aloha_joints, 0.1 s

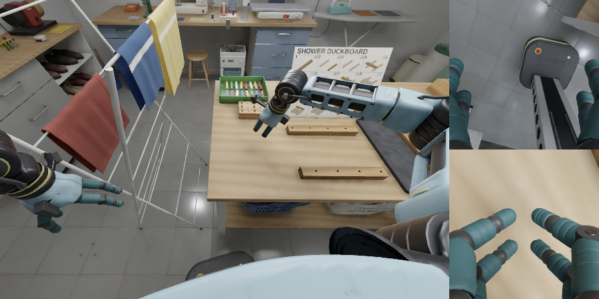R joints 90 63 -97 105 -99 69 -88, 525 -263 97, 26 7 -96, 65 -75 12, 14, tips 19 -15 131, 19 15 131, -19 14 131, -19 -15 131. L joints 98 83 -92 139 -85 93 -22, 331 276 151, 0 -1 -100, 20 -98 1, 112, tips 19 66 131, 19 -66 131, -19 -66 131, -19 66 131. Torso joints 741. Base. Head -14 53. Camera 130 -8 552, 58 -16 -80, -25 -97 1
[1.716, 1.448, -1.612, 2.424, -1.488, 1.623, -0.390, 1.00, 0.019, 0.066, 0.131, 0.019, -0.066, 0.131, -0.019, -0.066, 0.131, -0.019, 0.066, 0.131, 1.578, 1.103, -1.697, 1.838, -1.732, 1.209, -1.531, 0.12, 0.019, -0.015, 0.131, 0.019, 0.015, 0.131, -0.019, 0.014, 0.131, -0.019, -0.015, 0.131, 0.741, 0.000, 0.000, 0.000, -0.249, 0.918]

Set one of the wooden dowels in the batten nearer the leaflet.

[1.715, 1.450, -1.614, 2.420, -1.489, 1.622, -0.397, 1.00, 0.019, 0.066, 0.131, 0.019, -0.066, 0.131, -0.019, -0.066, 0.131, -0.019, 0.066, 0.131, 1.577, 1.098, -1.697, 1.837, -1.733, 1.209, -1.527, 0.13, 0.019, -0.015, 0.131, 0.019, 0.015, 0.131, -0.019, 0.015, 0.132, -0.019, -0.015, 0.131, 0.741, 0.000, -0.001, 0.000, -0.248, 0.918]
